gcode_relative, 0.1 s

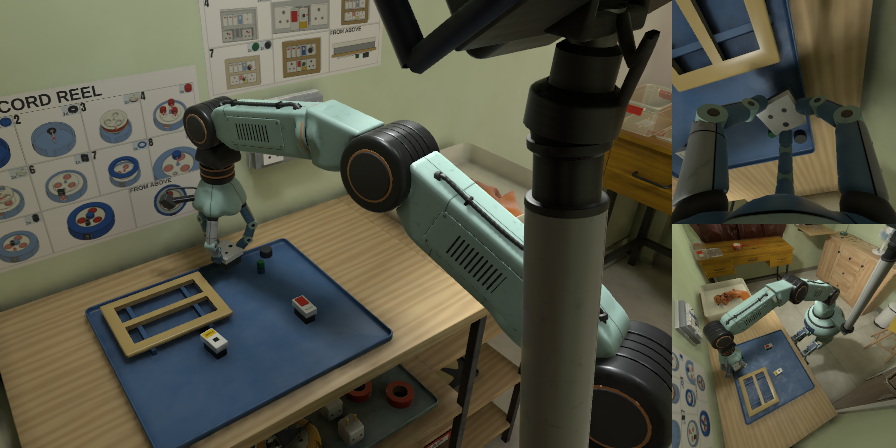R 633 175 66, 4 1 -100, 70 -72 2, 41, tips 0 -30 146, 20 12 144, -26 18 146. Base. Camera -199 530 663, 68 -51 -53, -59 -81 1

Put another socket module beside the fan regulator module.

G91 G1 X-1.2 Y-10.3 Z9.8 A0.1 B-2.9 C2.4 S25.6
